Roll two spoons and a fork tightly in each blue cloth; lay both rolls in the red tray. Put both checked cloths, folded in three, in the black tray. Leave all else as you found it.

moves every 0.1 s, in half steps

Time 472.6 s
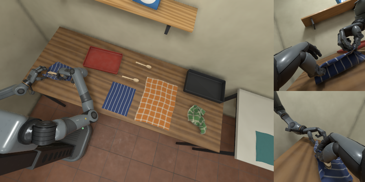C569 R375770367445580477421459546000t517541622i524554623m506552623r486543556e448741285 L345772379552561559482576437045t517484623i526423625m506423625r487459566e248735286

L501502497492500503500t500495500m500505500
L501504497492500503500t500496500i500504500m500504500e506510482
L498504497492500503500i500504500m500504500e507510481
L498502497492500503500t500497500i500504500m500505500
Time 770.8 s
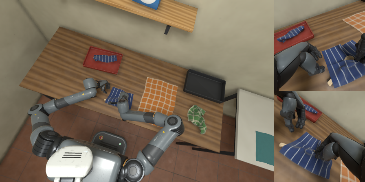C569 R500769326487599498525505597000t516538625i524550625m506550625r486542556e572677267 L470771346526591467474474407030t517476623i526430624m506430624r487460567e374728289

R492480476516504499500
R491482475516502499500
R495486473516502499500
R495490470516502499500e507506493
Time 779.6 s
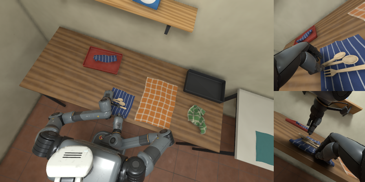C569 R493778293494583556522447582000t515538625i524550625m506550625r486542556e573720252 L480771329500600499498499400022t517472624i525434625m506434625r487460566e395747280

L504520507
L503516501
L502510499e497498502
hold
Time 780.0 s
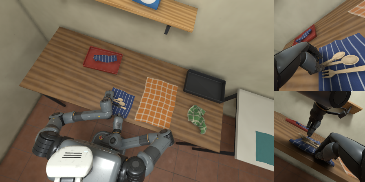C569 R493778293494583556522447582000t515538625i524550625m506550625r486542556e573720252 L480774330500600500499500400022t517472624i525434625m506434625r487460566e395747280

L500502500
hold
hold
R500502500503500501500 L500502500
R499502498506498501500 L500504500
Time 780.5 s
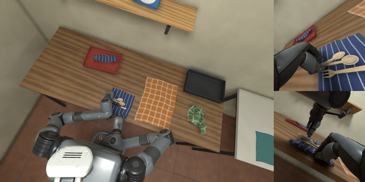C569 R493778293494583556522447582000t515538625i524550625m506550625r486542556e573720252 L481774330500600500499500400022t517472624i525434625m506434625r487460566e395747280

R499504498509496504500 L500508500
R501504497512496504500e505510485 L500510500
R502506496514494503500e505514478 L500512500
R502506496514494503500 L500512500
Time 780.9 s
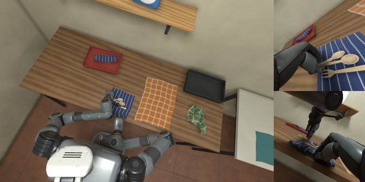C569 R492779293491578562521441578000t515538625i524550625m506550625r486542556e573722249 L481776330500600500499500400022t517472624i525434625m506434625r487460566e395747280

R501506497514494503500 L500512500500498500500
R500506496512494504500 L500512500
R501506497511496503500e500510486 L500512500
R501506497511496503500 L500512500
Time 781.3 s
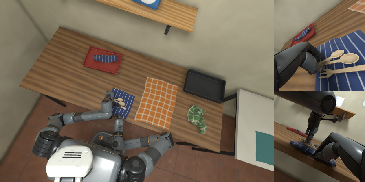C569 R492780293486572568519434573000t515538625i524550625m506550625r486542556e573723247 L481779330500600500500500400022t517472624i525434625m506434625r487460566e395747279

R501504497511496503500e503512482 L500510500
R501504497511496503500 L502508499
R502504499508496502500 L500506500
L500504500
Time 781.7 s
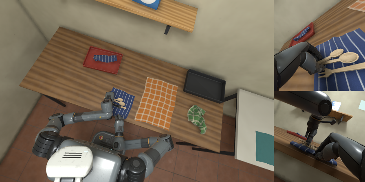C569 R492781292483566573519429568000t515538625i524550625m506550625r486542556e574725245 L481781330500600500500500400022t517472624i525434625m506434625r487460566e395748279

hold
hold
Lt500498500i500501500m500502500
Lt500494500i499505500m500506500
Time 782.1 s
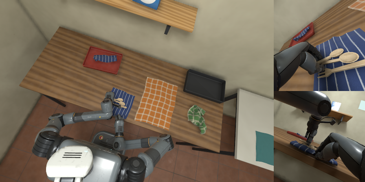C569 R492781292482565574518428567000t515538625i524550625m506550625r486542556e574725245 L481781330500600500500500400022t517472624i525434625m506434625r487460566e395748279

L500502500
Lt500494500i499506500m500506500
Lt500495500i499506500m500506500
Lt500500499i499506500m500501500
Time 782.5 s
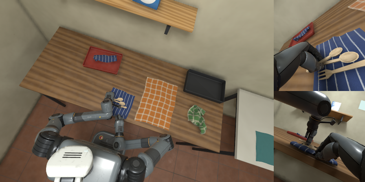C569 R492781292482565574518429567000t515538625i524550625m506550625r486542556e574725245 L481781330500600500500500400010t517467624i525440625m506440625r487460566e395748279

Lt500497499i500502499m500502499
Lt501493498i500502499m500503498r500500499
Lt501490498i500502499m500504498r500500497
hold
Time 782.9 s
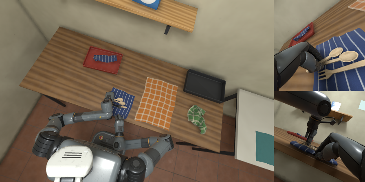C569 R492781292482565574518429567000t515538625i524550625m506550625r486542556e574725245 L481781330500600500500500400008t517466624i525441625m506441625r487460565e395748279

Li500503499r500500497
L500500500r500500497
Lr500500497
hold
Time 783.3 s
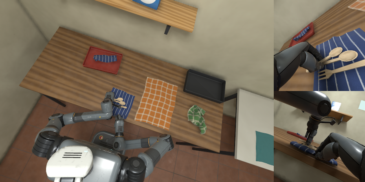C569 R492781292482565574518429567000t515538625i524550625m506550625r486542556e574725245 L481781330500600500500500400007t517465624i525441625m506441625r487460562e395748279

Li500504499r500499497
hold
hold
hold
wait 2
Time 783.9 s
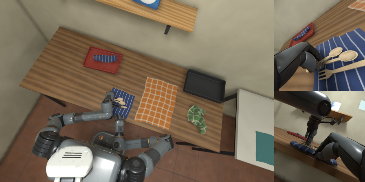C569 R492781292482565574518429567000t515538625i524550625m506550625r486542556e574725245 L481781330500600500500500400007t517465624i525441625m506441625r487459559e395748279

hold
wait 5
L500496500
L500492500
L500486500
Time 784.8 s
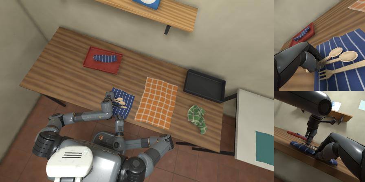C569 R492781292482565574518429567000t515538625i524550625m506550625r486542556e574725245 L481780330500600500500500400007t517465624i525441625m506441625r487459559e395748279

L500482500
L501480497
L503482493500502500500
L505486490500506500500
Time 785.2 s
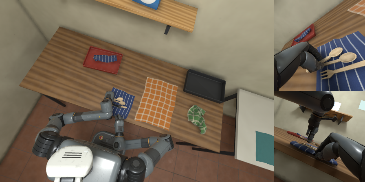C569 R492781292482565574518429567000t515538625i524550625m506550625r486542556e574725245 L481776329500600500499500400007t517465624i525441625m506441625r487459559e395748279

L506490487500510500500
L507492484500512500500
L507496481500512500500
L507496481500512500500
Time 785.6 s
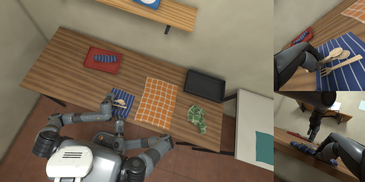C569 R492781292482565574518429567000t515538625i524550625m506550625r486542556e574725245 L482775326500600500491500400007t517465624i525441625m506441625r487459559e394747279

L507496481500512500500e490494504
L507498481500512500500
L506498482499512498500
L506500482499512498500
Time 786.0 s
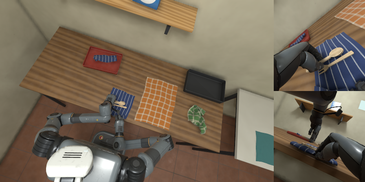C569 R492781292482565574518429567000t515538625i524550625m506550625r486542556e574725245 L484774322500600500482500402007t517465624i525441625m506441625r487459559e393746279

L505502485499512498500
L505504485500512496500
L505504485500512496500
L503504486500512496500
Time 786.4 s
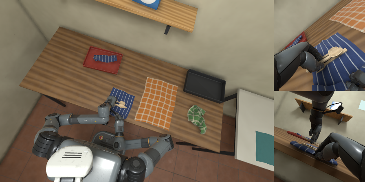C569 R492781292482565574518429567000t515538625i524550625m506550625r486542556e574725245 L485775318503600499472500404007t517465624i525441625m506441625r487459559e390746278

L503504486498512497500
L504504488498512497500
L504504491501510497500
L500504493499506498500
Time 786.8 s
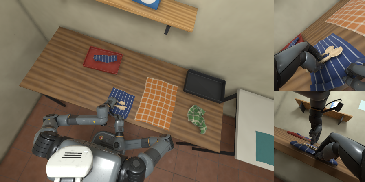C569 R492781292482565574518429567000t515538625i524550625m506550625r486542556e574725245 L486776316505600498465500406007t517465624i525441625m506441625r487459559e387745277

L501502494499504498500
hold
hold
Lm500502499r500499499
hold
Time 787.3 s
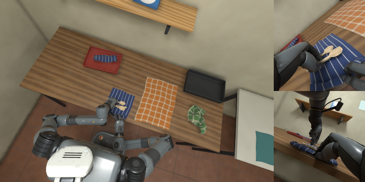C569 R492781292482565574518429567000t515538625i524550625m506550625r486542556e574725245 L486776315505600498464500407007t517465624i525441625m506441625r487459558e387745277

hold
L500502500
L503504501500498500500
L503506501499496498500
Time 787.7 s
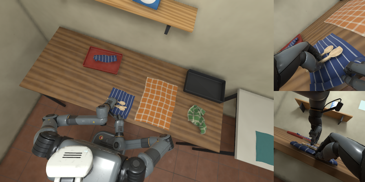C569 R492781292482565574518429567000t515538625i524550625m506550625r486542556e574725245 L486777315505600498464500407007t517465624i525441625m506441625r487458558e387745277

L503506501500494496500
L503508501500492496500
L504508500499494498500
L503510501499496498500
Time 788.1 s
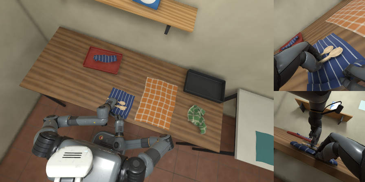C569 R492781292482565574518429567000t515538625i524550625m506550625r486542556e574725245 L487778315508600497469500405007t517465624i525441625m506441625r487458558e388746276

L503510501
L500508500
L500506500
hold
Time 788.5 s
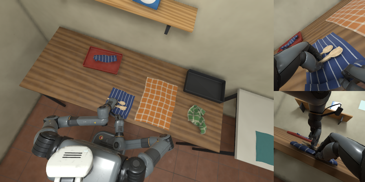C569 R492781292482565574518429567000t515538625i524550625m506550625r486542556e574725245 L487780315508600497469500405007t517465624i525441625m506441625r487458558e388747275

L500502500
L500502500
hold
hold
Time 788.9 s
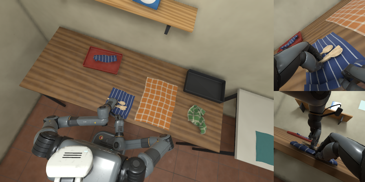C569 R492781292482565574518429567000t515538625i524550625m506550625r486542556e574725245 L487781316508600498469500405007t517465624i525441625m506441624r487458558e388747275

Lt500494499m500502500
Lt500498500i500501500m500501500
Lt500501500i500499500m500499500
Li500498500m500498500
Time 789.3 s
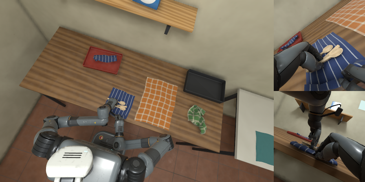C569 R492781292482565574518428567000t515538625i524550625m506550625r486542556e574725245 L487781315508600498469500405008t516466624i525441625m506441625r487458558e388747275

Lt500501499i500497500m500497500
Lt500502499i500497500m500497500
Lt500506500i501494500m500493500r500500501
Lt500507500i501494500m500490501r500501505
